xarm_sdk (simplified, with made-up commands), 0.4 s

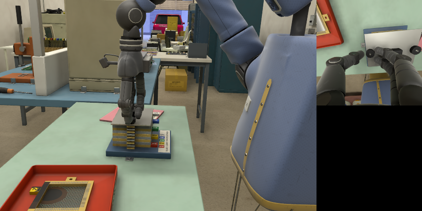R 525 82 127, 0 0 -100, -18 -98 0, 27, tips 0 -25 176, 15 24 178, -15 24 178. Base. Camera 455 829 379, -1 -96 -29, -100 0 3
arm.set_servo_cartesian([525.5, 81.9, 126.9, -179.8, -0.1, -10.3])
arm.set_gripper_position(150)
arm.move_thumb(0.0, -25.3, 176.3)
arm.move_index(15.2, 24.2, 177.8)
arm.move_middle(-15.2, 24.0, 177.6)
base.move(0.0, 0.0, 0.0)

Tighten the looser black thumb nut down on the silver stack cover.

arm.set_servo_cartesian([526.0, 81.9, 121.9, -179.6, -0.5, -10.3])
arm.set_gripper_position(105)
arm.move_thumb(0.0, -20.5, 175.7)
arm.move_index(15.2, 17.3, 177.5)
arm.move_middle(-15.2, 20.1, 177.4)
base.move(0.0, 0.1, 0.0)
